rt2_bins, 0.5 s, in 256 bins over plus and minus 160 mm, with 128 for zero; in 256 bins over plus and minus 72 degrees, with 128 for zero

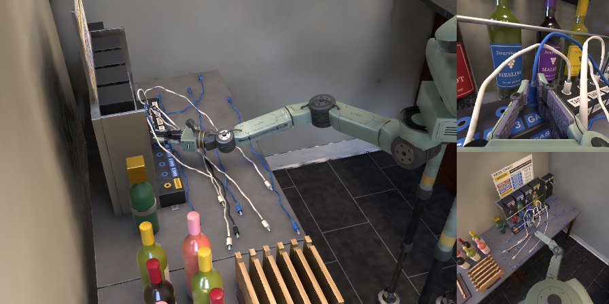R 1073 -153 879, 100 -7 -4, -7 -100 2, 14. Base. Camera 651 1219 1924, 10 -78 -62, -99 -10 -3

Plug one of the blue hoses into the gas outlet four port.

0 128 128 123 128 130 128 255 128 128 128
